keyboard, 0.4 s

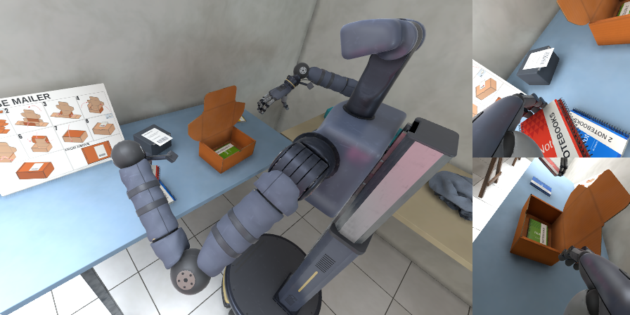R 271 530 985, 0 100 0, -89 0 -45, 96, tips 15 -32 111, 21 125 112, 4 126 113, -13 126 109, -30 122 88. L -216 582 510, -1 100 -1, 22 -1 -98, 96, tips 16 23 117, 21 -116 119, 4 -116 120, -12 -116 117, -29 -107 100. Base. Camera 703, 10 65 75, 99 -15 0

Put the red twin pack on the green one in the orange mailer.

L> d80 r13 w56 e16 thumb -2 2 -1 middle 1 1 0
